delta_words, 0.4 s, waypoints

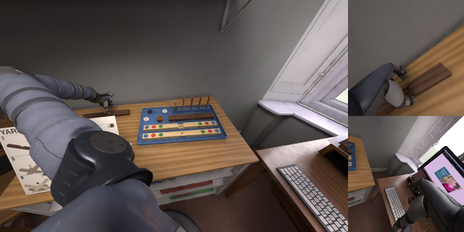R 449 231 72, 0 100 0, 67 0 74, 96, tips 15 -12 123, 21 106 124, 4 106 125, -13 107 122, -28 104 102. L -455 531 627, 0 100 0, 17 0 -99, 53, tips 15 -13 124, 23 -81 125, 6 -81 125, -10 -40 66, -21 -39 59. Base. Head 46 44. Camera 593, 0 69 72, 100 0 0

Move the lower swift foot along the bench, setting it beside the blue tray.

R away 1 L right 1 down 41 tipaway 0 close 1t500500500i500500500m500500500r500500500l500500500 B500500500
